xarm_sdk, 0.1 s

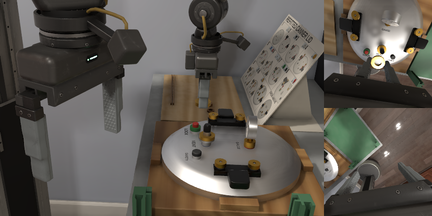R 503 -331 335, 0 0 -100, 0 -100 0, 110. L 441 157 190, 0 0 -100, 46 -89 0, 37. Base. Camera 777 -625 567, -45 78 -43, 86 50 2
right.set_servo_cartesian([502.6, -330.6, 334.5, -180.0, 0.1, 0.0])
right.set_gripper_position(850)
left.set_servo_cartesian([440.8, 157.5, 190.2, -179.8, -0.1, 27.2])
left.set_gripper_position(285)
base.move(0.0, 0.0, 0.0)

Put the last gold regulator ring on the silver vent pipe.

right.set_servo_cartesian([502.3, -329.1, 335.3, -180.0, 0.0, 0.0])
left.set_servo_cartesian([446.3, 146.9, 180.8, -180.1, -0.2, 27.3])
left.set_gripper_position(211)
base.move(0.1, 0.2, 0.0)
